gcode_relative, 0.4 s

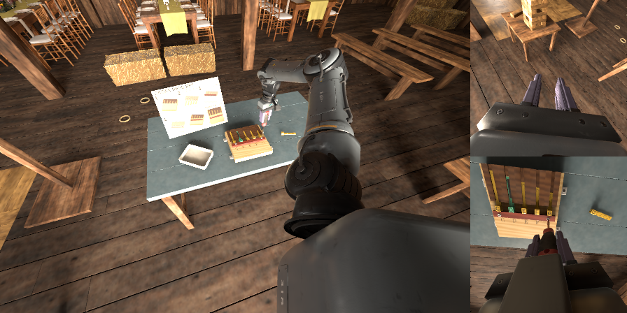R 139 -825 198, 1 0 -100, -73 -68 -1, 32. L 336 724 170, 76 -21 -62, -27 -96 0, 30. Head -80 53. Camera 173 -73 820, 11 -59 -80, -98 -18 0

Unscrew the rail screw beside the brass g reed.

T1 G91 G1 X2.1 Y3.9 Z0.1 A0.0 B0.0 C48.4 S0.4
